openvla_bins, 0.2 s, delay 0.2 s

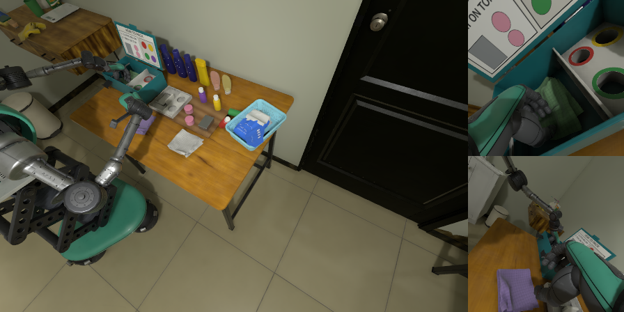R -448 -196 945, -22 20 96, -63 -78 2, 40, tips 15 20 124, 21 74 125, 4 75 125, -12 75 122, -27 77 109. L -620 -425 1235, 5 53 84, -54 73 -43, 21, tips 15 -28 124, 20 -64 125, 4 -65 125, -13 -66 122, -28 -68 109. Base. Camera 1528, -7 -51 -86

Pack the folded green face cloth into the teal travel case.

128 128 129 126 128 126 76 128 135 127 128 125 128 128 127 128 128 124 128 128 124 128 129 122 121 129 129 127 114 128 138 128 128 116 127 128 117 127 128 120 128 128 118 128 128 128 128
